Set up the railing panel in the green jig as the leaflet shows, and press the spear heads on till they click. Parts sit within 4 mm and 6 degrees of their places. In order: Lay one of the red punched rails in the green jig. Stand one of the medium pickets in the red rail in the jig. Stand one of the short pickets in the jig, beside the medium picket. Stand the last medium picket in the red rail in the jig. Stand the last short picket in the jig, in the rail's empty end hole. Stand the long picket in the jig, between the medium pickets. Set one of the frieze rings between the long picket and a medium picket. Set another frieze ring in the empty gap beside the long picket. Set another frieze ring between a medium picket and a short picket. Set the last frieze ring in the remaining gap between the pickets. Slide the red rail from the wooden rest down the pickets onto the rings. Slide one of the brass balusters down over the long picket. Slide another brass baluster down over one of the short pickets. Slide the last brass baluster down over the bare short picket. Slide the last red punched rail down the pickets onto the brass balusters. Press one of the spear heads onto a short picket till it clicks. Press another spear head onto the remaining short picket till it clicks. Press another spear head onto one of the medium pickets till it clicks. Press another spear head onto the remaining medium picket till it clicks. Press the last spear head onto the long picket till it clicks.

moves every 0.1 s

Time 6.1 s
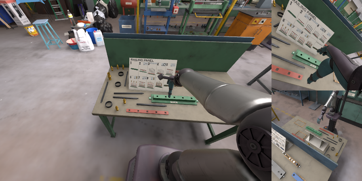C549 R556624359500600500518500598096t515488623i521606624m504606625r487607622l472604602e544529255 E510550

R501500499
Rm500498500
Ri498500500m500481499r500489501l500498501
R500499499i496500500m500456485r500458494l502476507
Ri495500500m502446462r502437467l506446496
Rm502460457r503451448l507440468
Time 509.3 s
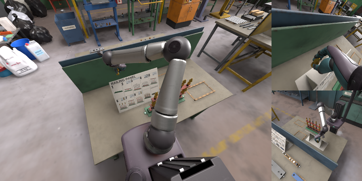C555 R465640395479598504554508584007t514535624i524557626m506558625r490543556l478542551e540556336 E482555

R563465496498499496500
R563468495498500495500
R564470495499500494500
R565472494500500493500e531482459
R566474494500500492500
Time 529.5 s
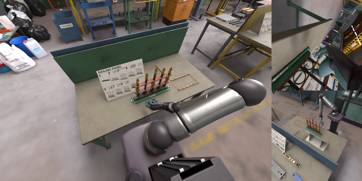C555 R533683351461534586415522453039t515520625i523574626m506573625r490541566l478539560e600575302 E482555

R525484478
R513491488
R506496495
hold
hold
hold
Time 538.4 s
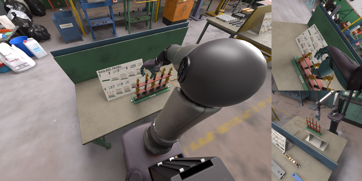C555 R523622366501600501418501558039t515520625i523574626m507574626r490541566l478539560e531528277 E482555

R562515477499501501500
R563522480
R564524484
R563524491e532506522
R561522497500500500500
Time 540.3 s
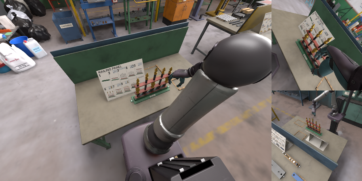C555 R568635360500600500419500558039t515520625i523574626m507574626r490541566l478539560e549532291 E482555

hold
hold
hold
hold
hold
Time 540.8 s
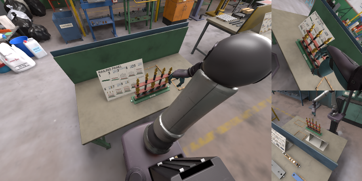C555 R568635360500600500419500558039t515520625i523574626m507574626r490541566l478539560e549532291 E482555

hold
hold
hold
hold
hold
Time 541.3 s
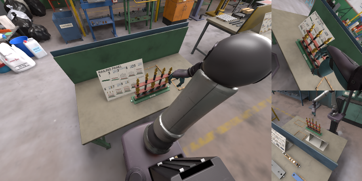C555 R568635360500600500419500558039t515520625i523574626m507574626r490541566l478539560e549532291 E482555

done
